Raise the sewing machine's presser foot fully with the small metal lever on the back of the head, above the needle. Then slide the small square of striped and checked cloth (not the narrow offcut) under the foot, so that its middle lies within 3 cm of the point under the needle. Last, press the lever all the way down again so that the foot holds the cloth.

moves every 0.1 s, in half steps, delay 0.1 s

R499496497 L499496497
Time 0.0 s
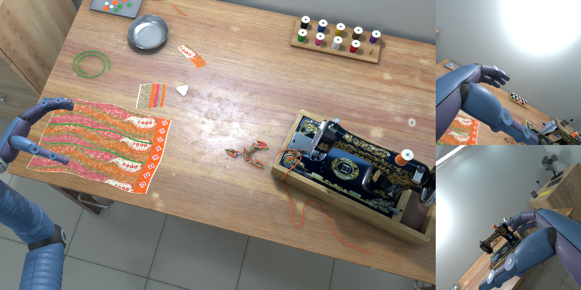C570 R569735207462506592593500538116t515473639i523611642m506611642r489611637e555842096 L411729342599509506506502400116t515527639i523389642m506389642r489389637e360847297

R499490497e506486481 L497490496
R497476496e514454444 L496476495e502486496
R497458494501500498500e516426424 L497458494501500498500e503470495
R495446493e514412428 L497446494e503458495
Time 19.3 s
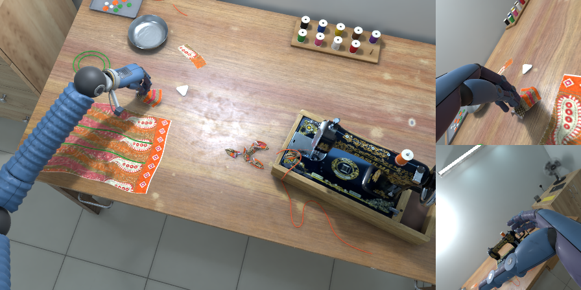C570 R569710207462506592593500538116t515473639i523611642m506611642r489611637e559796065 L433815412510599509427513433000t515461643i523454642m506456643r490458638e336799303

L497444496520500479500
L497458496516500484500
L497472496510500490500
L499486497504500493500
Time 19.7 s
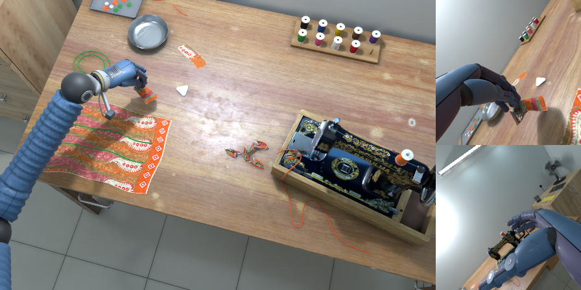C570 R569710207462506592593500538116t515473639i523611642m506611642r489611637e559796065 L433806412523595522430532436000t515461643i523454642m506456643r490458638e334806297

hold
L499496497500500500500
hold
L499494497
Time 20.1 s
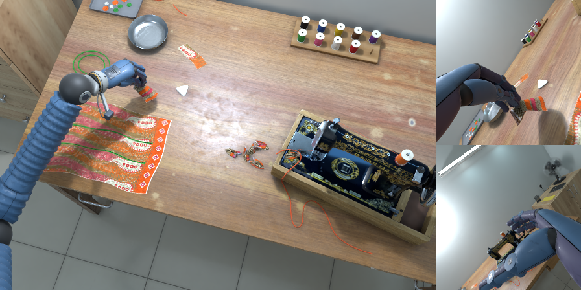C570 R569710208462506592593500538116t515473639i523611642m506611642r489611637e559796065 L433805412525594523431534436000t515461643i523454642m506456643r490458638e334807296

L503492495
L512488486503498499500
L527482476504498497500
L541476466506496494500
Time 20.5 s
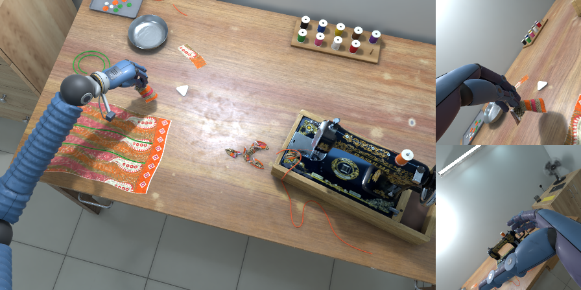C570 R569710207462506592593500538116t515473639i523611642m506611642r489611637e559796065 L435804411525594524432535436000t515461643i523454642m506456643r490458638e334808296

L555466453508494493500
L571460441511492492500
L582452433512490491500
L587450427512490491500
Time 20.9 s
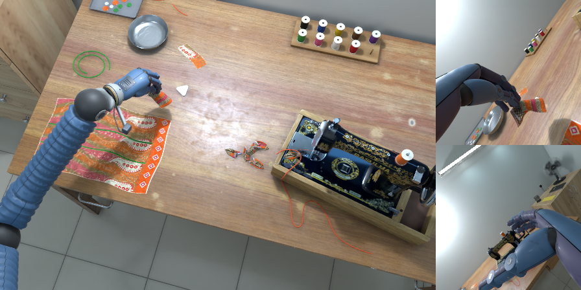C570 R569710207462506592593500538116t515473639i523611642m506611642r489611637e559796065 L449797401528591532437542435000t515461643i523454642m506456643r490458638e338812295

L588450425512492491500
L587452427512492491500
L587454427513490489500
L590458426513490489500
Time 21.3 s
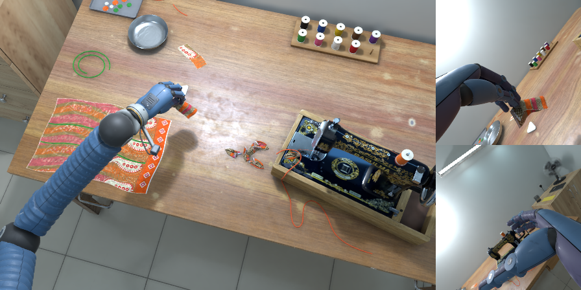C570 R569710207462506592593500538116t515473639i523611642m506611642r489611637e559796065 L468787387532585542444552435000t515461643i523454642m506456643r490458638e350819294

L590464426516492488500
L587474427516492488500
L587484427517492486500
L590492426519492485500
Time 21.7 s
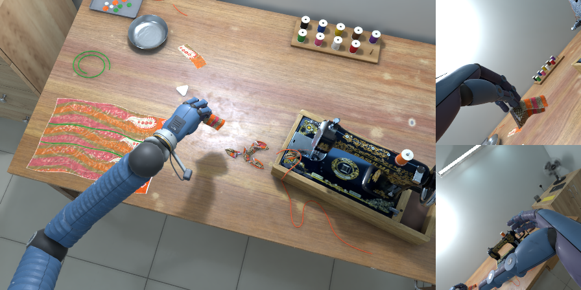C570 R569710207462506592593500538116t515473639i523611642m506611642r489611637e559796065 L488780372535577553454563438000t515461643i523454642m506456643r490458638e368828290

L590498426521492486500
L589500428519492485500
L589500428519492485500
L590502426521492486500
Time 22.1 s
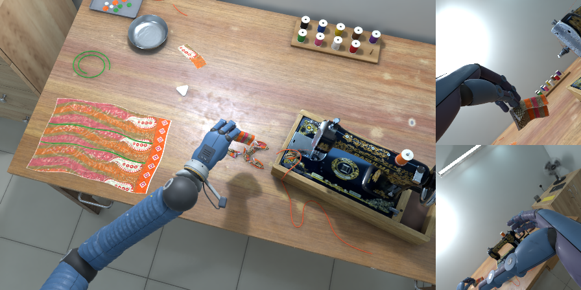C570 R569710207462506592593500538116t515473639i523611642m506611642r489611637e559796065 L508780358539565565465576445000t515461643i523454642m506455643r490458638e388840277

L588504430521494486500e589540416
L586506438518494487500e581532419
L584510450518494487500e578524419
L583508461518496487500e562510445
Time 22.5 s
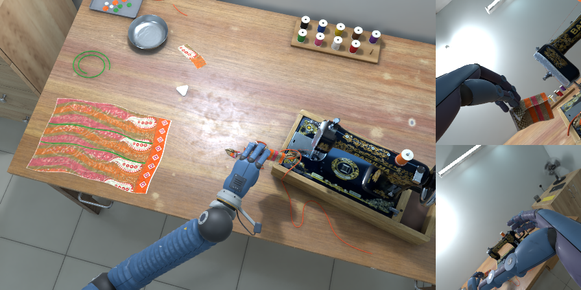C570 R569710207462506592593500538116t515473639i523611642m506611642r489611637e560796065 L527780345541551576475586456000t515461643i523454642m506455643r490458638e408849260

L579514472517498489500e538500480
L575516484516500491500e525490509
L572518489515500492500e525488513
L572518493515500492500e537490499
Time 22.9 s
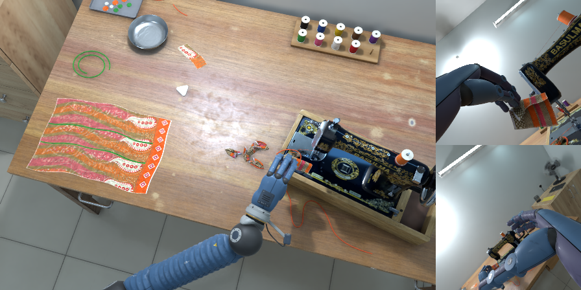C570 R569710207462506592593500538116t515473639i523611642m506611642r489611637e559796065 L543783340543539581481592465000t515461643i523454642m506456643r490458638e418850254

L569520494514500492500e536488501
L564520496512502491500e524480527
L550520500511502492500e516480529
L537518504509500496500e518486517
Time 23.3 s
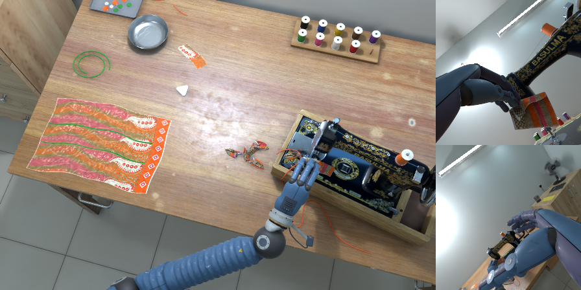C570 R569710207462506592593500538116t515473639i523611642m506611642r489611637e560796065 L560787339545527585488596476000t515461643i523454642m506456643r490458638e424847256

L526512503505500498500
L514508503
L505504503501500498500
hold
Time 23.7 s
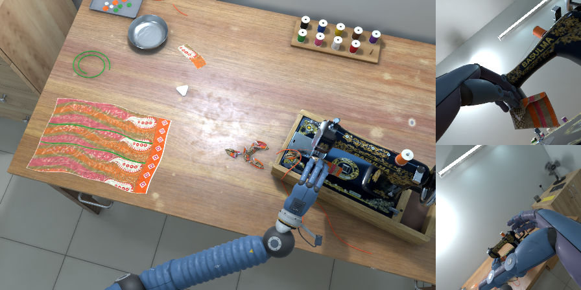C570 R569710207462506592593500538116t515473639i523611642m506611642r489611637e559796065 L566790339545523586489597480000t515461643i523454642m506456643r490458638e427845258

hold
hold
hold
hold
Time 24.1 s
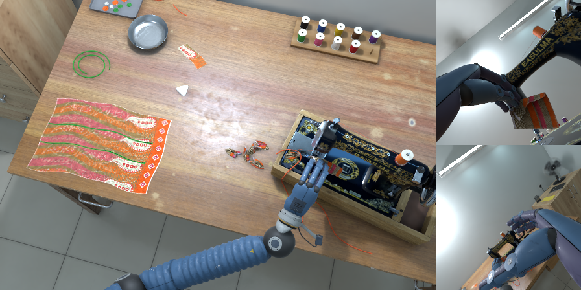C570 R569710207462506592593500538116t515473639i523611642m506611642r489611637e559796065 L566790339545523586489597480000t515461643i523454642m506456643r490458638e427844258

L496498503
L494498503
hold
hold
hold
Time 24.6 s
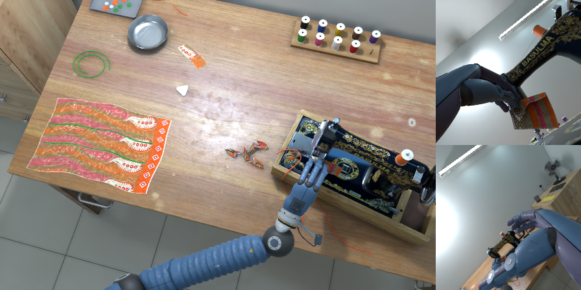C570 R569710207462506592593500538116t515473639i523611642m506611642r489611637e559796065 L565791340545523586489597480000t515461643i523454642m506456643r490458638e427845259

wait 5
L496502500
L495508497
L489516494
L486520492
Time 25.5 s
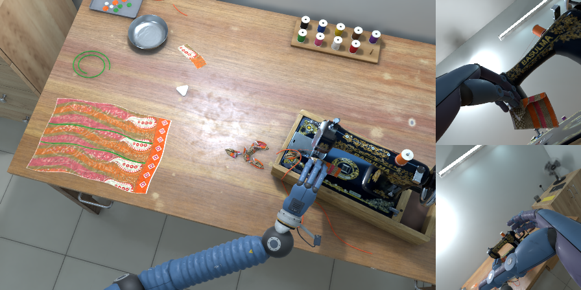C570 R569710207462506592593500538116t515473639i523611642m506611642r489611637e559796065 L565792339545523586489597480000t515461643i523454642m506456643r490458638e426845258

L481520490
L479516489
L481510490
L486506492
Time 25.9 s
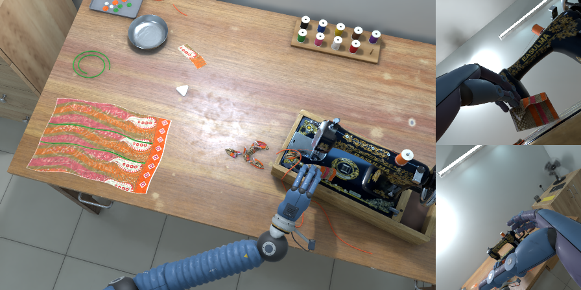C570 R569710207462506592593500538116t515473639i523611642m506611642r489611637e559796065 L561797337545523586489597480000t515461643i523454642m506456643r490458638e422847256

hold
hold
L497496501
hold
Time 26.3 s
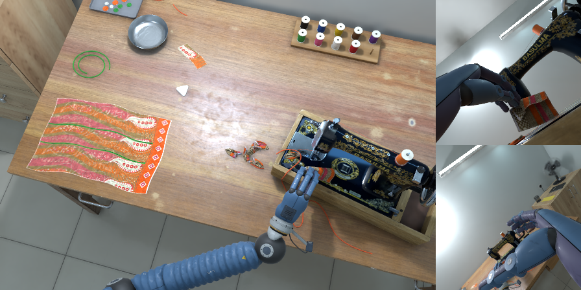C570 R569710207462506592593500538116t515473639i523611642m506611642r489611637e559796065 L560798336545523586489597480000t515461643i523454642m506456643r490458638e420848256

hold
L496502500497500501500
L493508501494500503500
L491514500487500507500
L490518501481500510500
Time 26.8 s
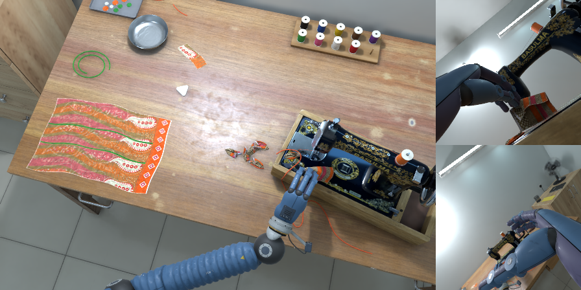C570 R569710207462506592593500538116t515473639i523611642m506611642r489611637e559796065 L559799336544526586488596477000t515461643i523454642m506456643r490458638e420849255

L492518502475500512500
L494516506474500513500e514498496
L498512508474500515500e511488522
L501510512474500515500e514482528
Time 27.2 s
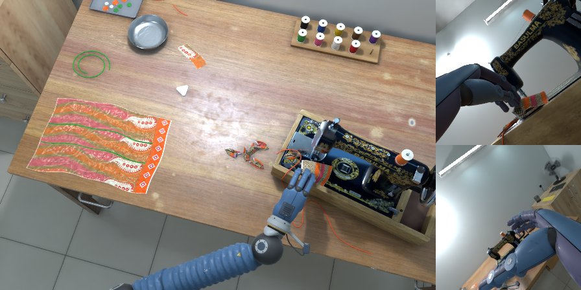C570 R569710207462506592593500538116t515473639i523611642m506611642r489611637e559796065 L558804336542542580480591463000t515461643i523454642m506456643r490458638e421849252

L501504510478500511500e519486519
L502502505485500508500
L501498503491500504500
L499494502
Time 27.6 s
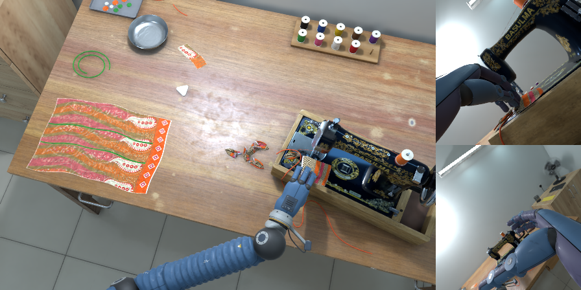C570 R569710207462506592593500538116t515473639i523611642m506611642r489611637e560796065 L559807338537558572473581448000t515461643i523454642m506455643r490458638e424847256

hold
hold
L499498502497500501500
L502498501493500505500
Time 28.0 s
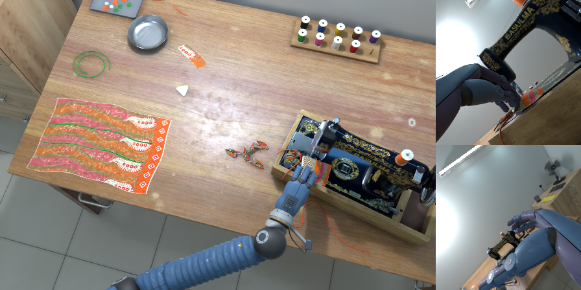C570 R569710207462506592593500538116t515473639i523611642m506611642r489611637e560796065 L559807338537559571472581448000t515461643i523454642m506455643r490458638e424847256

L502498501487500507500
L504498502484500509500
L504498502485500508500
L502498501488500505500
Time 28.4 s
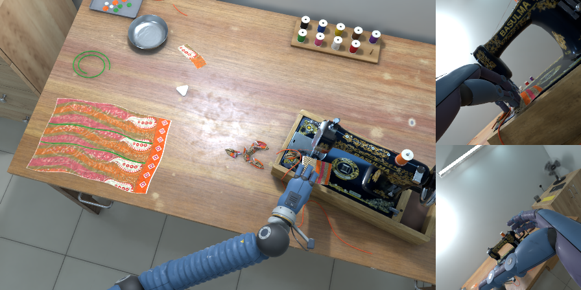C570 R569710207462506592593500538116t515473639i523611642m506611642r489611637e560796065 L560808338534567566469575441000t515461643i523454642m506455643r490458638e427845257

hold
hold
hold
L501496503
L504496505
